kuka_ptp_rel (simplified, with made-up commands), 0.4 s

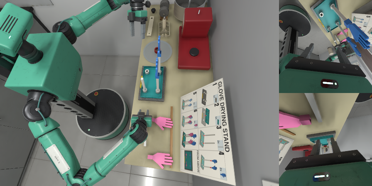R joints 48 51 -50 105 -80 68 131, 563 -164 888, 2 72 -69, -100 2 -1, 36. L joints 83 51 -52 104 -64 96 105, 533 202 1144, -6 -55 -83, 72 -60 35, 81. Torso joints 577. Base. Camera 662 -399 1739, -15 39 -91, 99 7 -13

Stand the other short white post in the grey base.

R: PTP_REL {A1 0.41, A2 4.69, A3 -0.88, A4 -4.29, A5 -0.68, A6 5.73, A7 -6.97}
